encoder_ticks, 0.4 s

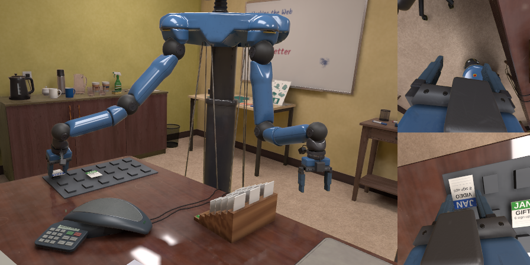R joints 35 39 41 -23 -80 92, 499 -611 39, -20 -33 -92, -84 53 0, 53. L joints 42 6 104 0 -104 -20, 384 489 88, 7 7 -99, 38 -93 -4, 94. Torso joints 678. Base. Camera 1621 357 598, -93 -26 -25, -28 96 3
2444,2493,2518,1786,1138,3090,53,2525,2117,3232,2046,863,1821,94,678,0,0,2048

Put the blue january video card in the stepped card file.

2414,2351,2845,1956,960,3055,48,2525,2117,3232,2046,863,1821,94,678,0,0,2048
